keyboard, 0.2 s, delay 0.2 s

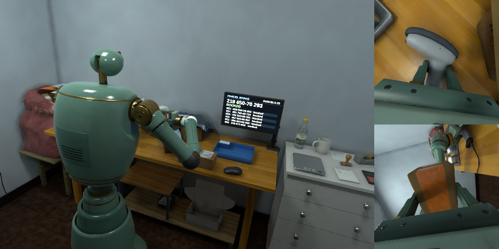R -134 519 1393, -87 8 48, 7 100 -3, 80. L -390 762 1719, -25 89 38, 96 18 22, 39. Base. Camera 786, 2 37 93, 100 -6 0

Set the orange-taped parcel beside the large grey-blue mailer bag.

R> x16 L> z21
